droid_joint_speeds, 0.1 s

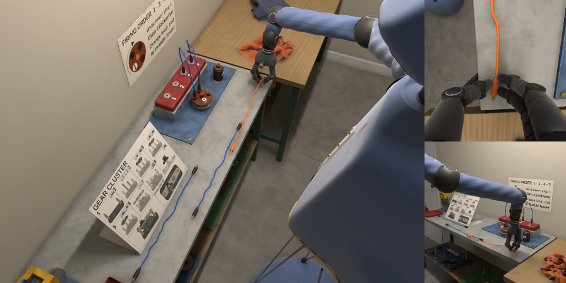R joints 54 47 -64 60 -74 -15 77, 821 -546 830, 1 8 -100, 96 29 3, 6, tips 0 -15 176, 15 12 177, -15 14 178. Torso joints 922. Base. Camera 3 592 2148, 43 -41 -80, -70 -72 -1

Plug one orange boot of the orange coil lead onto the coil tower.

[-0.07, -0.08, 0.41, -0.37, 0.08, 0.57, 0.28, 1.00, 0.000, 0.000, 0.000, 0.000, 0.000, 0.000, 0.000, 0.000, 0.000, 0.000, 0.000, 0.000, 0.00]
